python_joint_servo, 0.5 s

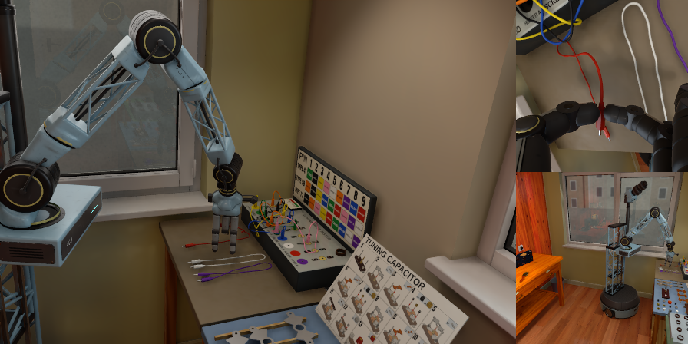R joints -13 35 13 119 37 20 82, 580 325 874, 2 37 -93, -4 -93 -37, 4, tips 0 -15 158, 30 107 171, 0 12 160, -30 99 174. Torso joints 502. Base. Camera 608 -1118 1631, 4 93 -35, 100 -2 8
arm.servo_j([-0.225, 0.619, 0.226, 2.083, 0.638, 0.347, 1.425])
arm.gripper.move(0.004)
arm.move_thumb(0.000, -0.015, 0.158)
arm.move_index(0.030, 0.107, 0.171)
arm.move_middle(0.000, 0.012, 0.160)
arm.move_ring(-0.030, 0.099, 0.174)
torso.move(0.502)
base.move(0.000, 0.000, 0.000)

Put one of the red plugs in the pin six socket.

arm.servo_j([0.064, 0.631, 0.440, 2.088, 0.959, 0.195, 1.163])
arm.gripper.move(0.000)
arm.move_thumb(0.000, -0.002, 0.150)
arm.move_index(0.030, 0.109, 0.169)
arm.move_middle(0.000, -0.009, 0.146)
arm.move_ring(-0.030, 0.095, 0.176)
torso.move(0.501)
